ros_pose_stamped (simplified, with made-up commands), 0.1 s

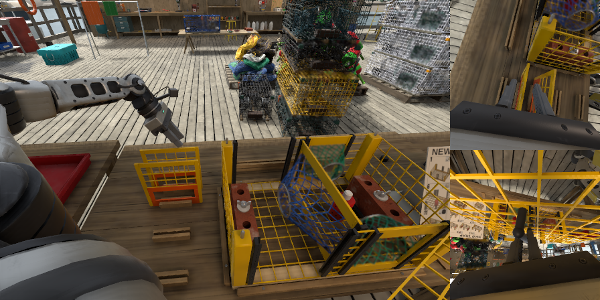R 338 -362 1077, 37 62 -69, -92 34 -19, 11. L 421 520 973, 35 -36 -86, -71 -70 0, 35. Base. Head 40 38. Camera 107 55 1350, 60 51 -62, 64 -77 0
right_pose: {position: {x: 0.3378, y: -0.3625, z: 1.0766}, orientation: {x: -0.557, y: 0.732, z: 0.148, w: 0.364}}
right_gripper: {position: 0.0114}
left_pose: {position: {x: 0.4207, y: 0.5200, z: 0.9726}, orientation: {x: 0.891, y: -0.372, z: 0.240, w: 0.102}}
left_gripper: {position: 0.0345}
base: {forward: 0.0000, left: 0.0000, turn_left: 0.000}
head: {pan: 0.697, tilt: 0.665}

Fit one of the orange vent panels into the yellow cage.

right_pose: {position: {x: 0.3371, y: -0.3622, z: 1.0785}, orientation: {x: -0.557, y: 0.731, z: 0.148, w: 0.364}}
right_gripper: {position: 0.0003}
left_pose: {position: {x: 0.4012, y: 0.5366, z: 0.9557}, orientation: {x: 0.890, y: -0.372, z: 0.242, w: 0.100}}
base: {forward: -0.0001, left: 0.0000, turn_left: 0.000}
head: {pan: 0.695, tilt: 0.665}
